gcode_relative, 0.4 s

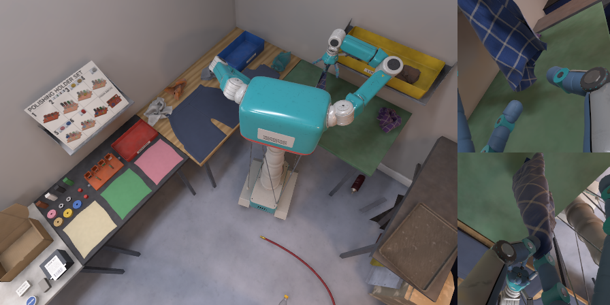R 388 -154 1224, 0 -1 -100, -92 39 0, 0, tips 0 -1 123, 75 0 122, 0 6 128, -85 0 118. L 328 53 993, 2 -100 -9, -98 -4 20, 36, tips 0 25 123, 95 0 110, 0 -25 123, -97 0 108. Base. Camera -792 -85 2350, 40 22 -89, 35 -93 -8

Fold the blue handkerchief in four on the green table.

T1 G91 G1 X5.5 Y10.4 Z0.1 A-0.1 B0.2 C5.8 S0.0
T2 G91 G1 X0.8 Y-6.0 Z0.8 A-1.0 B0.0 C0.4 S36.6
